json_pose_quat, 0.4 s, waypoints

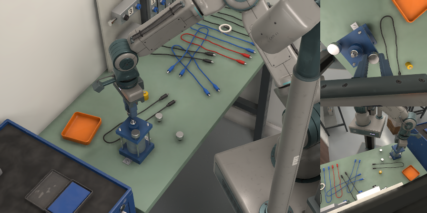R 382 397 147, 0 -1 -100, 98 18 0, 23. Base. Camera -677 629 1336, 65 -20 -74, -34 -94 -5
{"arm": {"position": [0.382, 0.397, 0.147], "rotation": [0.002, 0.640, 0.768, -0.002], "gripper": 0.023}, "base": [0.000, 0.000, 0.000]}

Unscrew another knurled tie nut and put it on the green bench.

{"arm": {"position": [0.382, 0.397, 0.148], "rotation": [-0.003, 0.188, 0.982, -0.003], "gripper": 0.000}}
